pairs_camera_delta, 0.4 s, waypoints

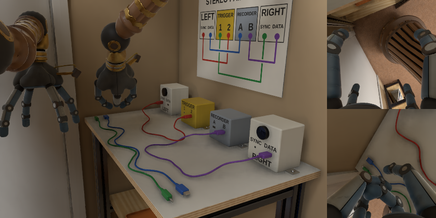R -167 -16 1015, -12 65 75, 19 76 -62, 0, tips 0 19 148, 20 0 179, 0 -24 109, -20 0 179. L -353 45 848, 6 99 11, 77 2 -64, 195, tips 0 110 179, 110 0 179, 0 -110 179, -110 0 179. Base. Camera 1127, 0 -96 -26

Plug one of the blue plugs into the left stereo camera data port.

R: position x=-35 y=+6 z=+30 rotation rx=+0.3 ry=-9.0 rz=-2.2 thumb thumb_x=+0 thumb_y=+4 thumb_z=-3 index index_x=+1 index_y=+0 index_z=+0 middle middle_x=+0 middle_y=-1 middle_z=+4 ring ring_x=+0 ring_y=+0 ring_z=+0 | L: position x=-1 y=+0 z=+1 | base forward=+0 left=+0 turn_left=+0.0
